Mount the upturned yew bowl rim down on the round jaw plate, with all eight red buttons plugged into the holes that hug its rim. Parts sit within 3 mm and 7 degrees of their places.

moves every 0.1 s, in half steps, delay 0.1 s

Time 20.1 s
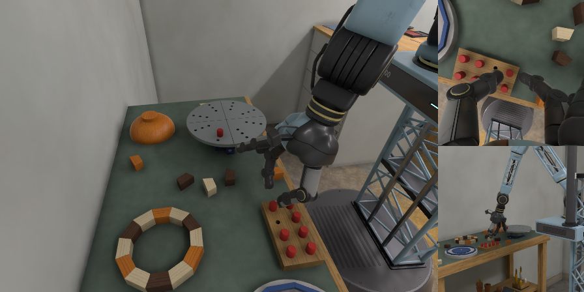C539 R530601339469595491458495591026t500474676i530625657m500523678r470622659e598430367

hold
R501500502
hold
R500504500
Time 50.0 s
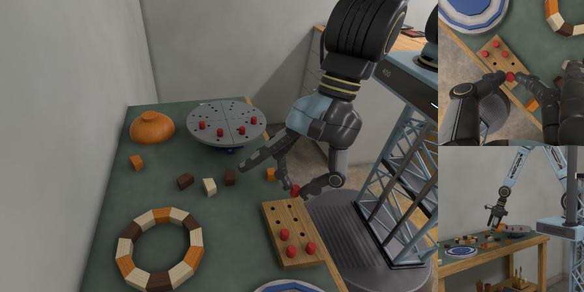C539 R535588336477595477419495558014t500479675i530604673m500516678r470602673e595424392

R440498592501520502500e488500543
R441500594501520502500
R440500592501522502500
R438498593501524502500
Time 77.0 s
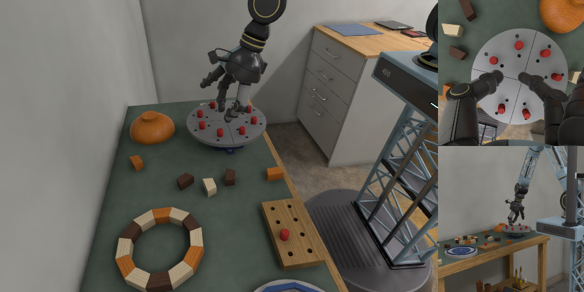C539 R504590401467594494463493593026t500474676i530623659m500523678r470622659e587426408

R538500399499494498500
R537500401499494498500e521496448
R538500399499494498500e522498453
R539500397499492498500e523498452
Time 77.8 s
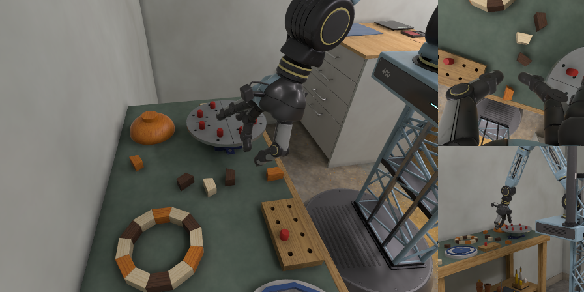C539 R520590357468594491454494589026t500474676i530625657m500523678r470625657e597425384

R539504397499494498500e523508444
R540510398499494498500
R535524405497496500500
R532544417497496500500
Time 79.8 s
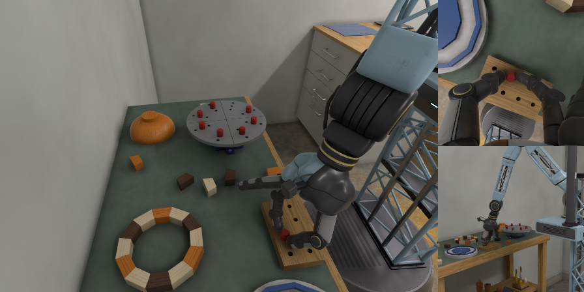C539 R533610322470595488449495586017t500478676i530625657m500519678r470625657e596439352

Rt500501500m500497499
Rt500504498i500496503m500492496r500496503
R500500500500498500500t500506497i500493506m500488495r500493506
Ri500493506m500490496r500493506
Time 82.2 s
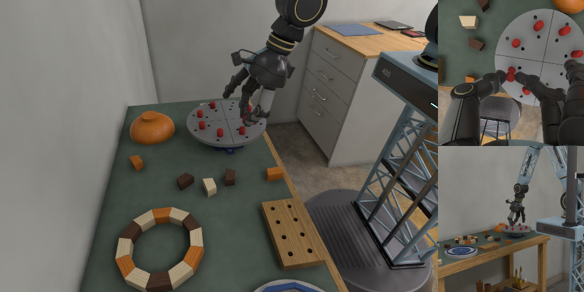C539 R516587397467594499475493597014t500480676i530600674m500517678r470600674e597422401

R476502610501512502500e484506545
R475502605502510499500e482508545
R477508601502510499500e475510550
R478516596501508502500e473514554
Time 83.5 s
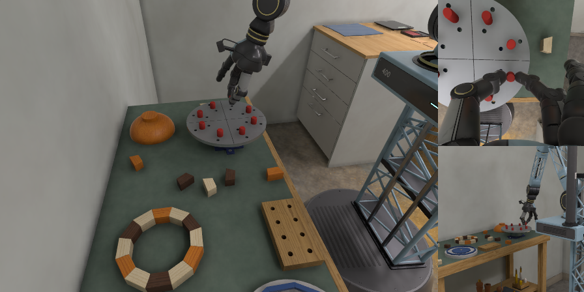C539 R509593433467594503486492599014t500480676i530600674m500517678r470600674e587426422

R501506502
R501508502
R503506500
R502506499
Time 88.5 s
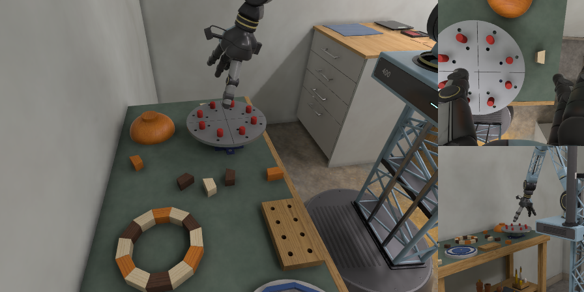C539 R501584432467594503485492599152t500409677i530622659m500590678r470622659e590425417

R483492498t500508500m500492500
R474490495500502500500t500510499m500490499
R464492493498502501500t500510499i500502498m500490499
R453494491498502501500t500509499m500490499
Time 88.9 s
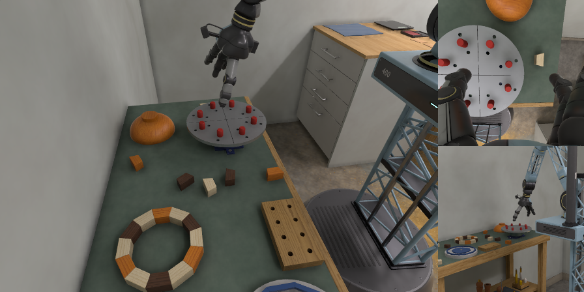C539 R498583431467594503486492599142t500416676i530622659m500582679r470621660e589425416

R447496493497504500500t500507500m500490500
R441496490497506500500t500506500i500503497m500489500
R439498487498506501500t500506500m500489500
R437498488498506501500t500507500m500489500
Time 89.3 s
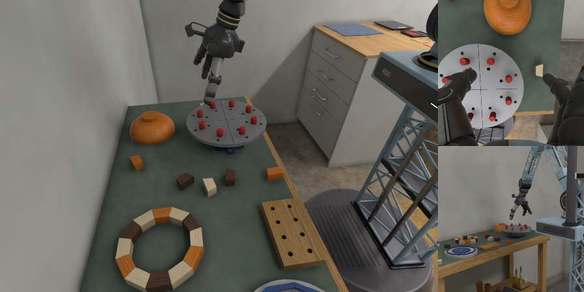C539 R487582430467594502489494599120t500425676i530621660m500569678r470621660e583428414

R437500491498504501500t500508500m500489500
R437500491497506502500t500508500m500489500
R436500489497506502500t500509500m500488500
R437498488498506501500t500509500m500488496
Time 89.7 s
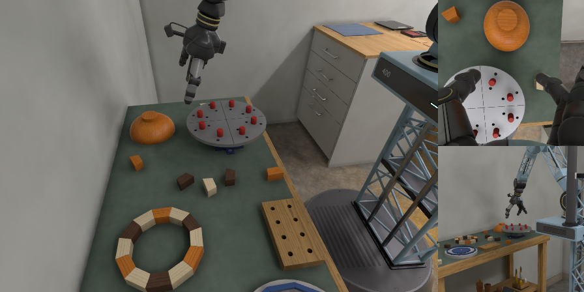C539 R474582428467594502493495600099t500433676i530621660m500555678r470621660e576433411

R437498488498506501500t500509500m500488490
R439502489497506502500t500509500m500493493
R439504489497506502500t500509500m500496493
R439508489498506501500t500509499m500496493
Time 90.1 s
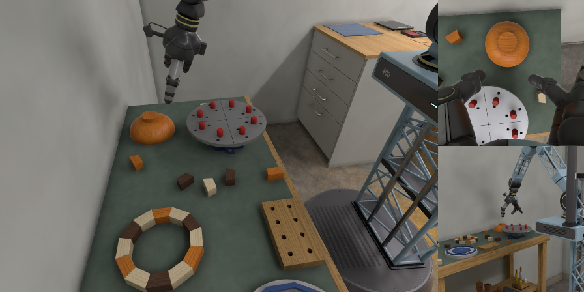C539 R461582425466594502497497600074t500443676i530621660m500540670r470621660e568439408

R440514488498506501500t500510494m500497494
R443522491497506502500t500511489
R447530493t500509489
R457536493498504501500t500504492
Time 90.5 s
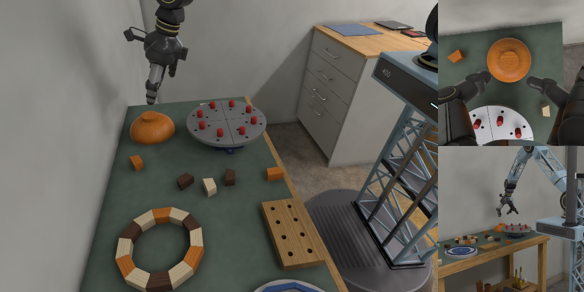C539 R448585423466594502502499600058t500455672i530621660m500536664r470621660e560447406

R468540492498504501500t500503494
R481540495t500501500m500498499
R490536500500502503500t500500503i500501499m500494498r500500499
R496528501t500499500i500504496m500501500r500503497e487514510
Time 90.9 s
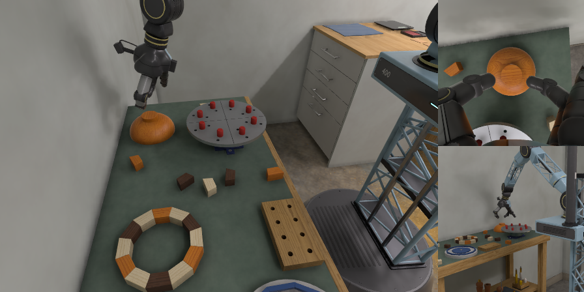C539 R441593422466594501504500600052t500461662i530621660m500536663r470621660e553454405

R499520498m500502500r500505496
Rt500500497m500503501r500503497
R500504500t500500498i500503497r500505496
hold
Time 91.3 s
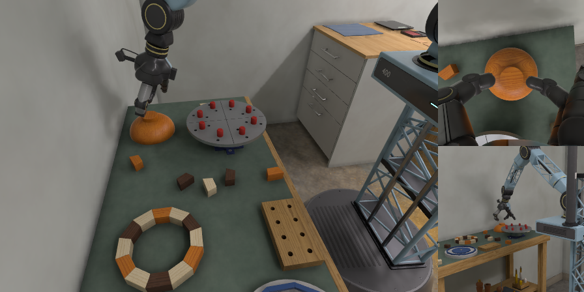C539 R440597422465594502505500600052t500461662i530620661m500536663r470622659e551457406

hold
R503510500i500503497
R506520501i500503497
R505528504i500506495
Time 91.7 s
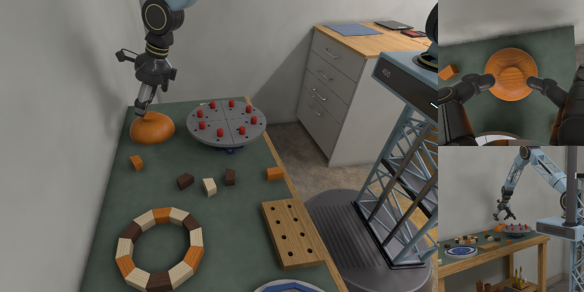C539 R440598422465594502504500600052t500461661i530619662m500536663r470625657e551457407

R505526504i500507494
R504522502i500508493
R501518502t500502497i500503497m500498497
R500512500t500505497m500495497
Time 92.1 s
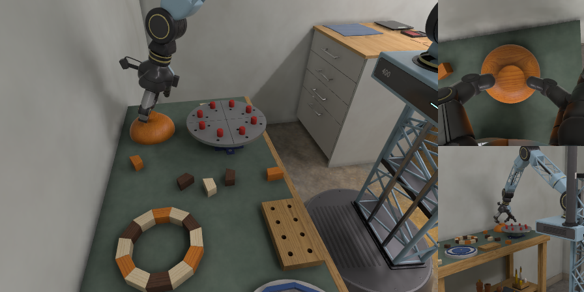C539 R441603423465594502504500600052t500461661i530624658m500536663r470625657e549459407

R500508500
Rm500496499
Rt500502500m500499500
hold
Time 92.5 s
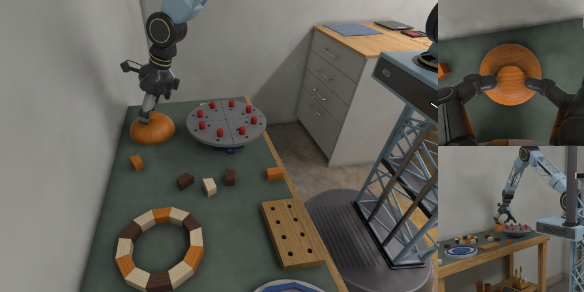C539 R441605423465594502504500600044t500466657i530624657m500532660r470625657e548460408

Rt500499501i500499501m500497499r500499501
Rt500500501i500495504m500494498r500496504
Ri500493506r500494505
R500500500t500504498i500492506m500494499
R500500500i500493505
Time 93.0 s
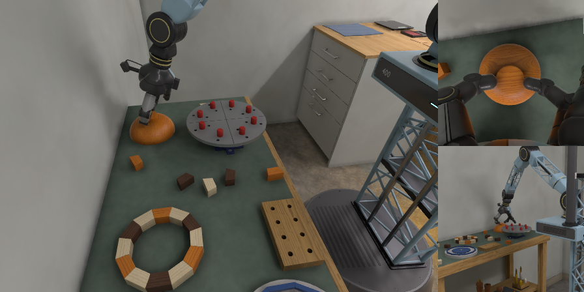C539 R441605423465594502504500600043t500465659i530619661m500530660r470619662e548460408

R500498500500498500500i500494504m500494499r500501499
Rt500505498i500495504m500493499r500501499
R500496500i500495504m500492498r500501499
R500484500t500506497i500494504m500491497r500500499
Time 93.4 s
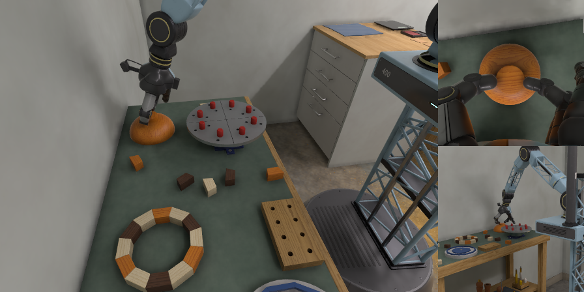C539 R441605422465594501504500600042t500465658i530612667m500530660r470613666e548460408

R500466500500502500500i500494504m500490496r500501499
R501438502t500507497i500494503r500501499
R504416499i500494503m500489496r500502499
R513398497t500508496i500494503m500488495r500501499
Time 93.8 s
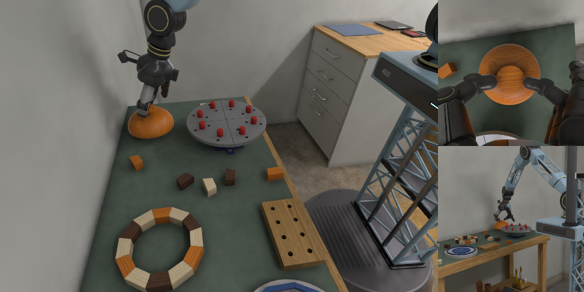C539 R441596423465594502505500600042t500465658i530605671m500530661r470609670e551456407

R528396496i500494503m500487495r500501499
R556416494i500494503r500499500
R581444487499498498500i500495503r500495503
R602472484r500494504
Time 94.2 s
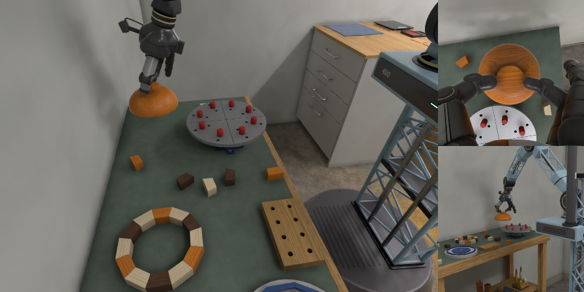C539 R450578421465594502504500600042t500465658i530598675m500531661r470609669e563444405

R610490485i500498501r500493504
R615500484502498499500
R613500483
R613500483i500499500r500497501
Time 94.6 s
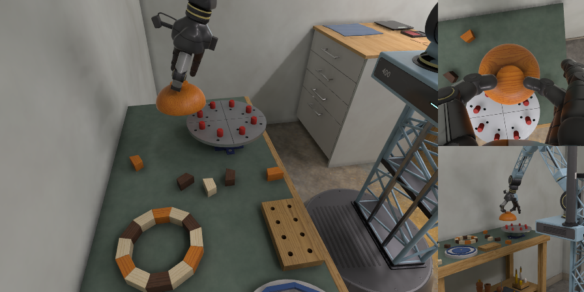C539 R472575418464593501503500600042t500465658i530595676m500531661r470601674e578432404

R612500484499498498500
R605504485r500497501
R594508488r500496502
R571514488
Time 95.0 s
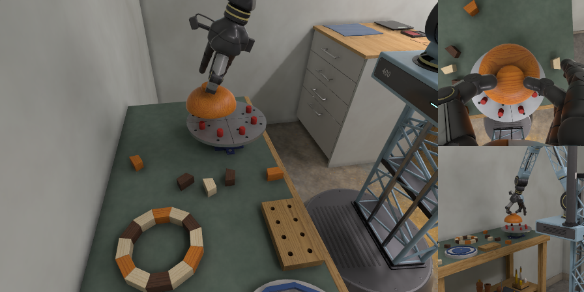C539 R495576414464593501502500600042t500465658i530594676m500531661r470598675e592423405

R547518492
R522516496
R507512499
R501508502
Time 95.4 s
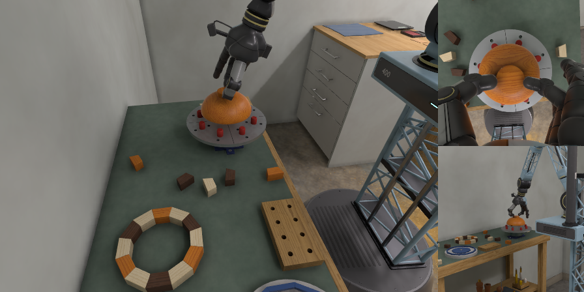C539 R503579413465593500502500600042t500465658i530594676m500531661r470595676e597421405

R500506503
R500504500
hold
hold
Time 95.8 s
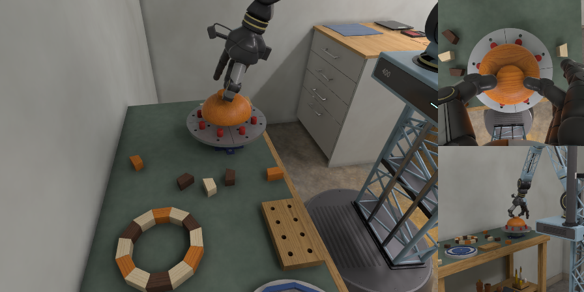C539 R503580413465594500502500600042t500465658i530594676m500531661r470595676e596422406

hold
hold
R500502503503500498500
R500504503506500498500
R498508501
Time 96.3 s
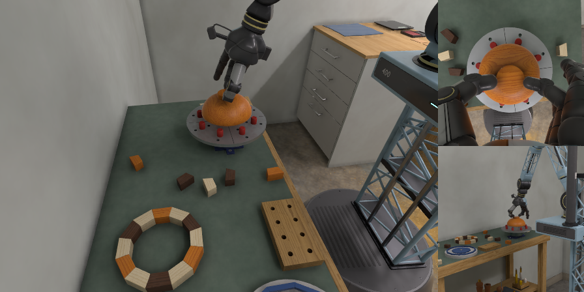C539 R503581413466594502502499600042t500465658i530594676m500531661r470595676e595422405

R501508502
R501508502
R500508500
R500510500
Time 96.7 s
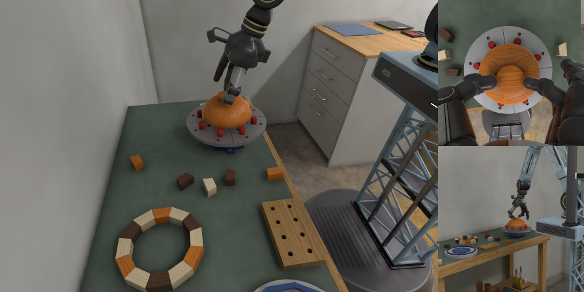C539 R503583413466594503502498600042t500465658i530594676m500531661r470595676e594423403

R501510502
R501510502
R500510500
R500510500
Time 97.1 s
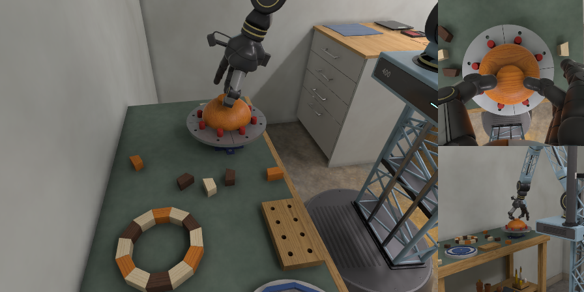C539 R503585413466594503502498600042t500465658i530594676m500531661r470595676e592424403

R500510500
R502510499
R500508500
hold
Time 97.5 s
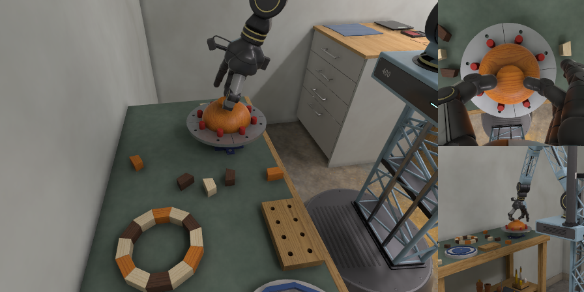C539 R503587413466594503502498600042t500465658i530594676m500531661r470595676e590425403

R500500500
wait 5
Rt500505498m500493497
Rt500501500m500499500
Rt500500501m500501500
Rt500499500
Rt500499501m500502500
Rt500499502m500502500
Rt500497505i500502499m500503500r500502499
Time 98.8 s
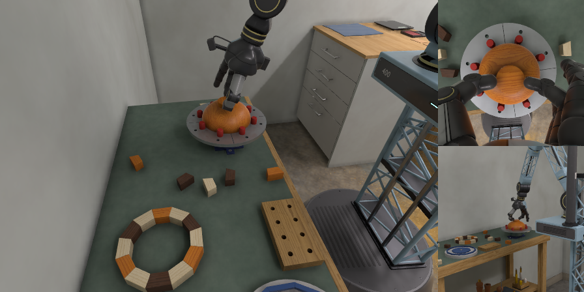C539 R503587413466594503502498600045t500464659i530594676m500532661r470595676e590425403

Rt500498503i500507497m500504501r500507497
Rm500503501
hold
R501492502t500500499i500513492m500502502r500512492
R501476502i500515490r500512492
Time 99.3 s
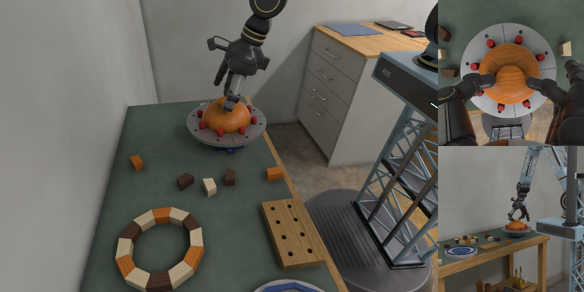C539 R503587413466594503502498600050t500462662i530600674m500535662r470601674e590425403

R500454500i500515490m500501501r500513491
R502432499t500499499i500511493r500512491
R503414500t500497504i500508495m500502504r500510492
R508402501t500494508i500506495m500505509r500508494
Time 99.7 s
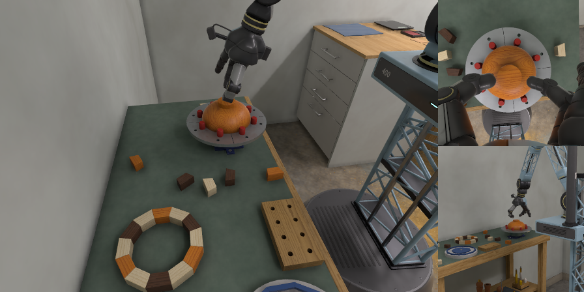C539 R503578413466594503502498600052t500462661i530618663m500537663r470616664e597421402

R523404500t500492513i500504497m500509514r500505496
R543420500t500491511i500504496m500508510
R554446501i500504496m500505506
R550472502i500502498r500502498
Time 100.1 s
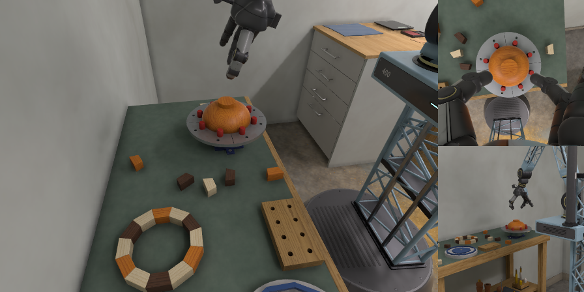C539 R508559413466594503502498600070t500453673i530623659m500547676r470623658e616415403

R536492500
hold
R504500499t500500499
hold
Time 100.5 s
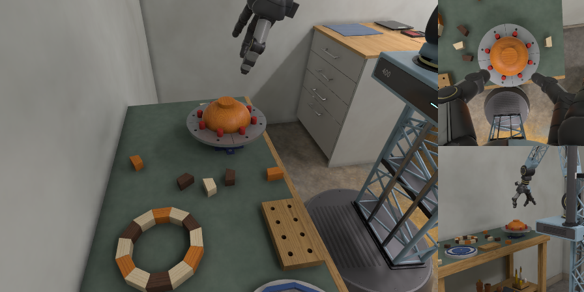C539 R516556413465594503502498600076t500450676i530625657m500548678r470622659e625413406

Rt500499500
hold
R498500501
hold
hold
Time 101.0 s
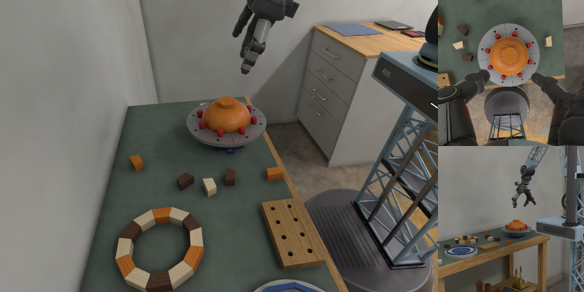C539 R516556413466594503502498600076t500449676i530625657m500548678r470622659e625413406

hold
hold
hold
hold
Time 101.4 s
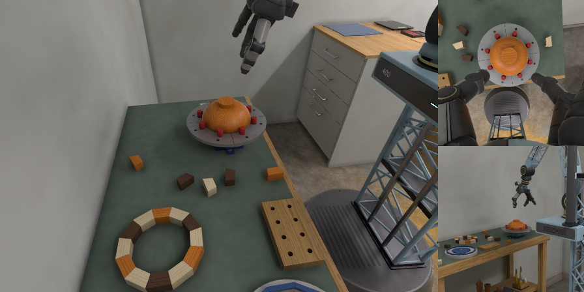C539 R516556413466594503502498600076t500449676i530625657m500548678r470622659e625413406

hold
hold
hold
hold
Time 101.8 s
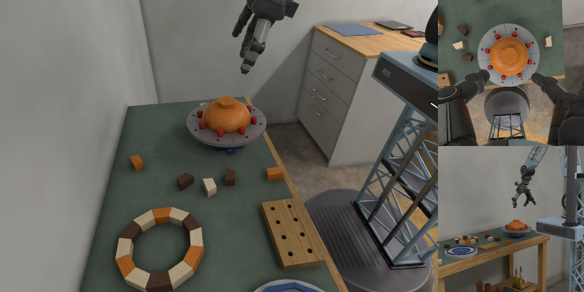C539 R516556413466594503502498600076t500449676i530625657m500548678r470622659e625413406

done
